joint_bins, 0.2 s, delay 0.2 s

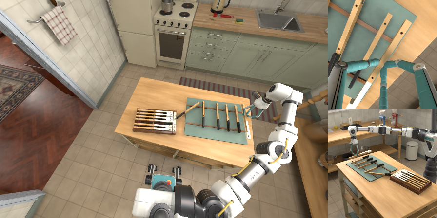R joints 109 55 -93 32 -91 100 -110, 642 -601 80, -4 4 -100, -6 -100 -4, 7, tips 0 -14 199, 4 7 197, -5 6 197. Torso joints 225. Base. Camera 186 -4 908, 47 6 -88, 10 -99 -1

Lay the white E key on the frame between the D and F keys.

128 135 131 161 131 130 142 13 128 128 128 129 128 128 126 128 128 128 128 128 128
